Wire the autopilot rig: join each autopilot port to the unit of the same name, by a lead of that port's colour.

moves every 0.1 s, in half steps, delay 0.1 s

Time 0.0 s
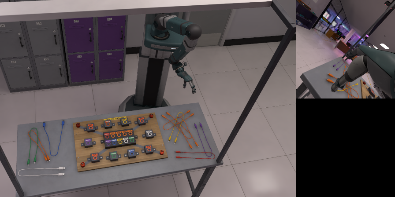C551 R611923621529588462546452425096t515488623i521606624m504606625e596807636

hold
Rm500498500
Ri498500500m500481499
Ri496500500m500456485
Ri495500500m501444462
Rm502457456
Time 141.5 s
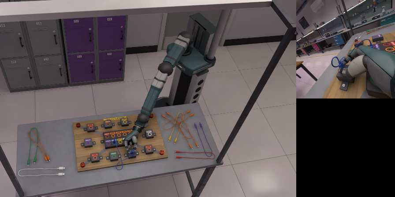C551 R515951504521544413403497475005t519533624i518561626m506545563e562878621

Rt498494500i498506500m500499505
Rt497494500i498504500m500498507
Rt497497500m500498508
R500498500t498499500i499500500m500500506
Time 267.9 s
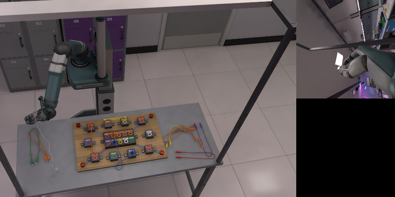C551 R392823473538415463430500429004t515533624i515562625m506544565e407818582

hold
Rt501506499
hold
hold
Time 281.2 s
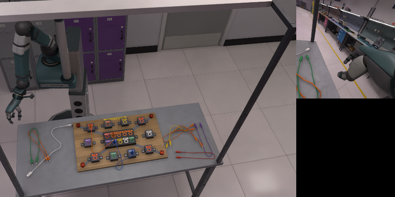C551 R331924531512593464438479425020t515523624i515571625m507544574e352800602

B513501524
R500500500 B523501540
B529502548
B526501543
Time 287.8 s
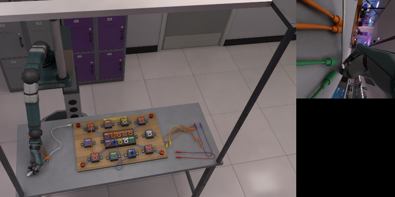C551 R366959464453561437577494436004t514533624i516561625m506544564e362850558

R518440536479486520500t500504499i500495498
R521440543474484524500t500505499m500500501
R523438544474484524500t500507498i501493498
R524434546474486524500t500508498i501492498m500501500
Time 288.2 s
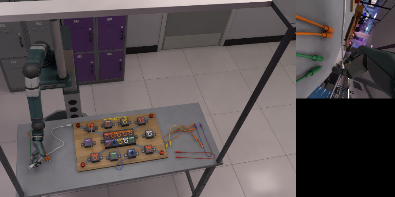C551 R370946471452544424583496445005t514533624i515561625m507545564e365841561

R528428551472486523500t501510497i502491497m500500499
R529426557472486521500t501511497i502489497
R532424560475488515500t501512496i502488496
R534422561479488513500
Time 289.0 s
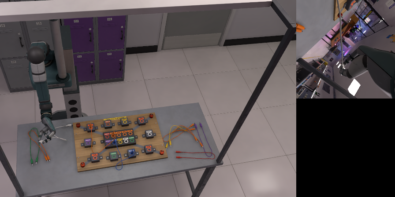C551 R383912493461502408592500461004t514534624i516561625m507545563e371822573

R524434519465496517500
R521440508463498516500
R518444501463500516500
R516446496463502516500
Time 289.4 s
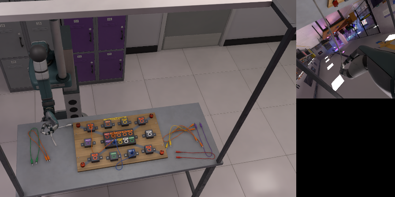C551 R388898497465474410593501463004t514534624i516561625m507545563e374820575

R515444495463504516500t501509498i501490497
R515436495463506516500t501505499i501494498
R513428494464508514500t501504499i501495498m500500501
R510418494466510515500i501495499
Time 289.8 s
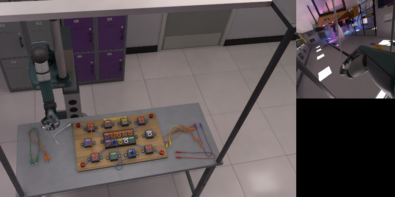C551 R391884496466448422591501460005t514533624i516561625m507545563e376822574

R507408495468512516500t500505499m500500502
R504400498471512513500
R501396503477512512500
R498394508483510509500
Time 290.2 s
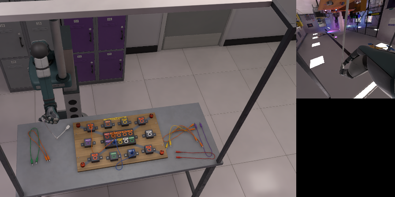C551 R393864496466429438588501452005t513533624i516561625m507545565e375817578

R496394514487508506500
R495396520491504504500
R494398526495502501500
R492400530
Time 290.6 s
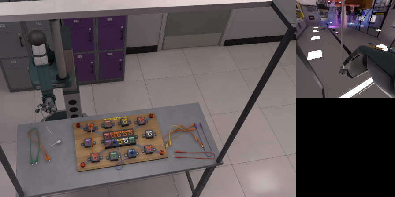C551 R392841500467423446585500448005t513533624i516561625m507545565e371806589

R492408530
R495430525
R498454515
R499478506
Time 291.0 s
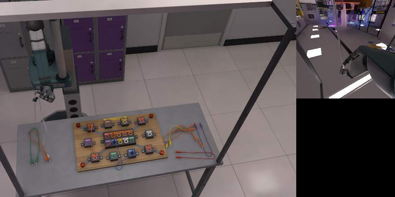C551 R390824505467422446585500448005t513533624i516561625m507545565e366796605

hold
hold
hold
hold
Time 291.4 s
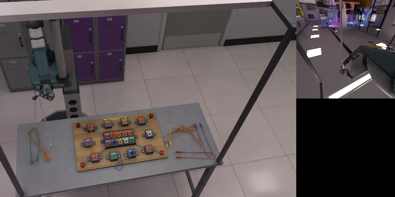C551 R390823506467422446585500448005t513533624i516561625m507545565e366794608

hold
hold
hold
hold
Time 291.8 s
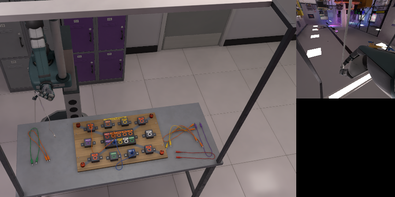C551 R390823506467422446585500448005t513533624i516561625m507545565e366794608

hold
hold
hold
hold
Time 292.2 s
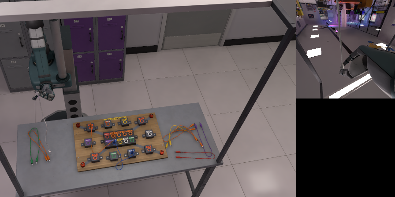C551 R390823506467422446585500448005t513533624i516561625m507545565e366794607

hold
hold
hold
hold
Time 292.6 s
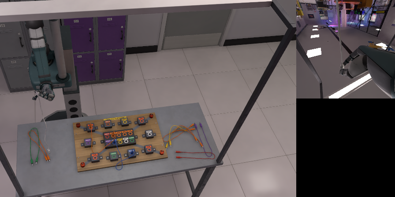C551 R390823506467422446585500448005t513533624i516561625m507545565e366794607

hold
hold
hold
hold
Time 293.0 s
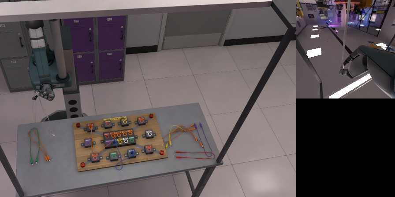C551 R390823506467422446585500448005t513533624i516561625m507545565e366794607

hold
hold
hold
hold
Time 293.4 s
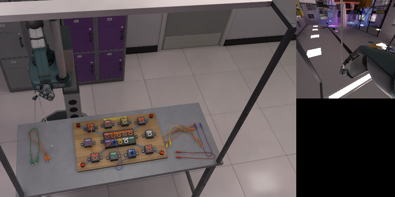C551 R390823506467422446585500448005t513533624i516561625m507545565e366794607

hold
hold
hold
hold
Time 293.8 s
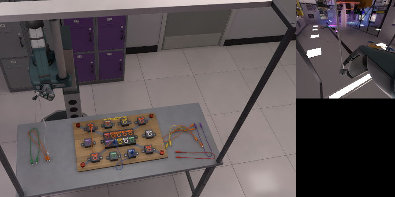C551 R390823506467422446585500448005t513533624i516561625m507545565e366794607

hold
R500484500
R500464500
R499432502
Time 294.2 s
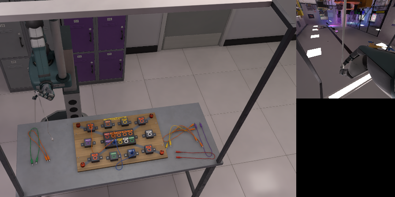C551 R390821505467422446585500448005t513533624i516561625m507545565e365794608

R499408502
R501396503
R502400501
R502422501
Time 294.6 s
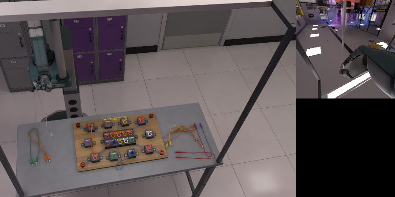C551 R390802506467422446585500448005t513533624i516561625m507545565e362790619

R500448500
R500476500
hold
R502500501
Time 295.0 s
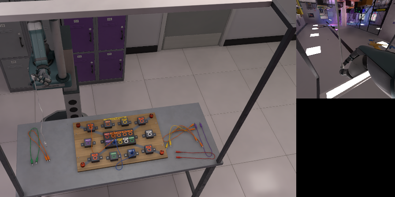C551 R390793505467422446585500448005t513533624i516561625m507545565e360789625

hold
hold
hold
hold
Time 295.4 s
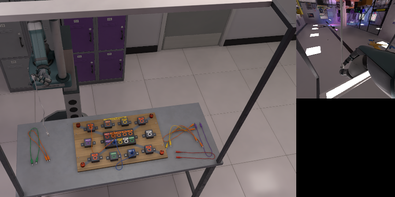C551 R390793506467422446585500448005t513533624i516561625m507545565e360789625

B496500500
B487500501
B473500503
B460499508
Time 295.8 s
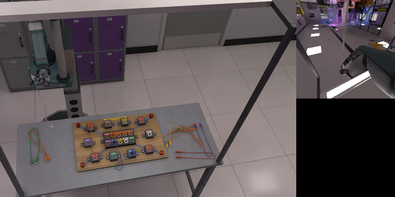C551 R391793506466423447584500446005t513533624i516561625m507545565e362789626

B450499511
B442499510
B437498508
B435498508
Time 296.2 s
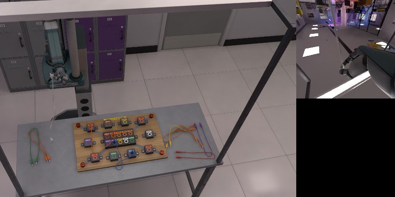C551 R414793511467422446585500447005t513533624i516561625m507545565e381789630

B437498506
B442498504
B449498504
B459498502
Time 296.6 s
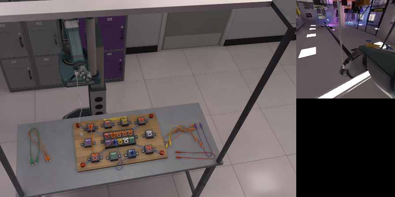C551 R442793517468422446586500449005t513533624i516561625m507545565e407789636

B472498500
B485498498
B494498497
B494498497
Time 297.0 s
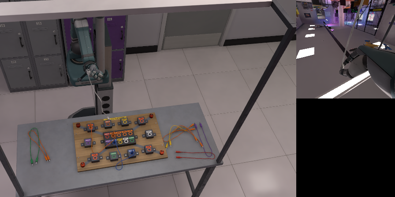C551 R452793520468422446586500449005t513533624i516561625m507545565e420789639

B487498498
B478498498
B470499497
B463499495
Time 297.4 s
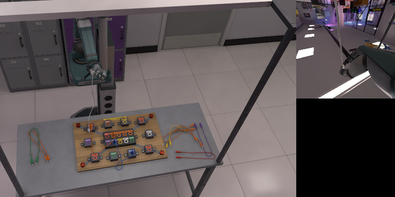C551 R459793522468422446586500450005t513533624i516561625m507545565e425789641

B457499495
B452499495
B446499494
B441500494
